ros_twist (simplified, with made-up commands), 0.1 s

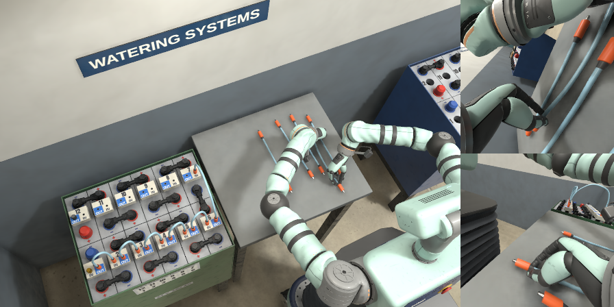R 407 -49 861, -54 -1 -84, 3 100 -3, 0, tips 13 32 103, 13 48 104, 5 38 53. L 605 -55 878, 37 -5 -93, 4 100 -4, 0, tips 12 -30 105, 14 -46 106, 6 -38 53. Base. Camera 17 617 2394, 39 -21 -90, -43 -90 2

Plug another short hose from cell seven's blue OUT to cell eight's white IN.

right_twist: {linear: {x: -0.003, y: 0.003, z: 0.016}, angular: {x: 0.00, y: 0.00, z: 0.00}}
right_gripper: {position: 0.000}
right_thumb: {thumb_x: 0.000, thumb_y: 0.000, thumb_z: 0.000}
right_index: {index_x: 0.000, index_y: 0.000, index_z: 0.000}
right_middle: {middle_x: 0.000, middle_y: 0.000, middle_z: 0.000}
left_twist: {linear: {x: 0.000, y: 0.000, z: 0.000}, angular: {x: 0.00, y: 0.00, z: 0.00}}
left_gripper: {position: 0.000}
left_thumb: {thumb_x: 0.000, thumb_y: 0.000, thumb_z: 0.000}
left_index: {index_x: 0.000, index_y: 0.000, index_z: 0.000}
left_middle: {middle_x: 0.000, middle_y: 0.000, middle_z: 0.000}
cmd_vel: {linear: {x: 0.000, y: 0.000}, angular: {z: 0.00}}
